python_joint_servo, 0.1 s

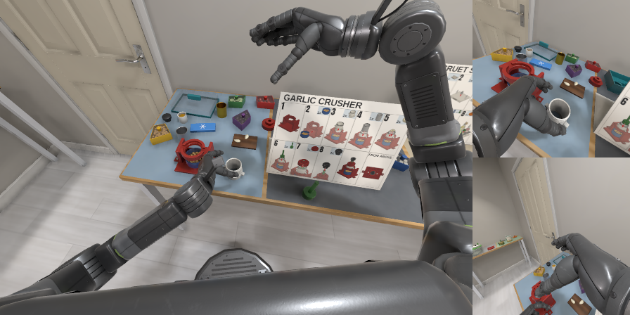R joints 56 46 -22 118 85 -60 52, 438 -100 435, -1 83 -55, 92 23 33, 96, tips 15 -12 123, 21 106 124, 4 106 125, -13 107 122, -28 104 102. L joints 19 24 -56 124 -13 -73 112, 412 -5 89, 38 -65 -66, -87 -49 0, 88, tips 15 4 124, 24 -99 126, 6 -99 125, -10 -40 66, -21 -39 60. Torso joints 375. Base. Head -5 53. Camera 65 -7 598, 59 -5 -81, -9 -100 0
right.servo_j([0.973, 0.805, -0.387, 2.058, 1.492, -1.050, 0.903])
right.gripper.move(0.096)
right.move_thumb(0.015, -0.012, 0.123)
right.move_index(0.021, 0.106, 0.124)
right.move_middle(0.004, 0.106, 0.125)
right.move_ring(-0.013, 0.107, 0.122)
right.move_little(-0.028, 0.104, 0.102)
left.servo_j([0.333, 0.416, -0.978, 2.162, -0.231, -1.266, 1.955])
left.gripper.move(0.088)
left.move_thumb(0.015, 0.004, 0.124)
left.move_index(0.024, -0.099, 0.126)
left.move_middle(0.006, -0.099, 0.125)
left.move_ring(-0.010, -0.040, 0.066)
left.move_little(-0.021, -0.039, 0.060)
torso.move(0.375)
base.move(0.000, 0.000, 0.000)
head.move(-0.087, 0.933)

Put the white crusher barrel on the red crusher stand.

left.servo_j([0.325, 0.397, -0.988, 2.103, -0.252, -1.216, 1.963])
left.gripper.move(0.079)
left.move_thumb(0.015, -0.002, 0.124)
left.move_index(0.024, -0.095, 0.126)
left.move_middle(0.006, -0.094, 0.125)
left.move_little(-0.022, -0.039, 0.059)
